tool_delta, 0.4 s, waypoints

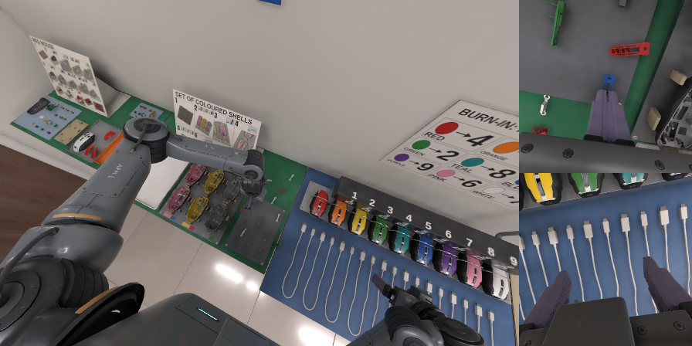R 423 648 -107, 14 94 31, 91 0 -42, 94. L -23 761 214, 0 100 0, -92 0 40, 1. Base. Head 25 66. Camera 795, 0 91 41, 100 0 0

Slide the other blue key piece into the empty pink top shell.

R500500500 L499509464500500500499 B500500500 E499500
